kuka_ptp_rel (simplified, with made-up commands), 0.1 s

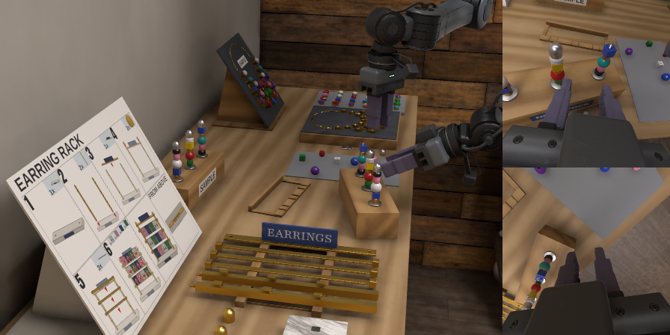R joints -9 22 -58 118 43 -96 61, 222 -81 150, 0 0 -100, -70 -72 0, 25. L joints -51 0 -23 99 7 10 -16, 201 46 98, 83 -26 -50, -30 -95 0, 40. Torso joints 700. Base. Camera 364 1515 655, 8 -93 -36, -100 -9 1

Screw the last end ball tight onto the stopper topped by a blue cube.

R: PTP_REL {A1 -4.87, A2 -0.92, A3 6.21, A4 0.50, A5 -3.61, A6 2.28, A7 -12.51}
L: PTP_REL {A1 1.89, A2 -1.33, A3 -0.47, A4 -1.70, A5 0.41, A6 -0.48, A7 -0.57}
